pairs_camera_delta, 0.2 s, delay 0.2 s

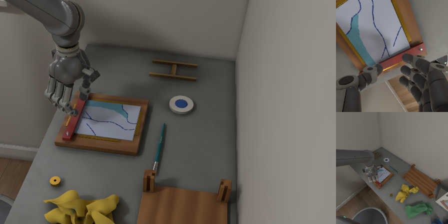R -277 -35 1181, -6 72 69, -60 53 -60, 40, tips 0 -33 176, 30 30 178, 0 30 178, -30 30 178. Base. Camera 905, 6 -72 -69

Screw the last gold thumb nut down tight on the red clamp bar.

position x=-7 y=+46 z=-50 rotation rx=+2.9 ry=-32.5 rz=-31.3 grip=+1 thumb thumb_x=+0 thumb_y=+0 thumb_z=+0 index index_x=+0 index_y=+0 index_z=+0 middle middle_x=+0 middle_y=+0 middle_z=+0 ring ring_x=+0 ring_y=+0 ring_z=+0 | base forward=+0 left=+0 turn_left=+0.0
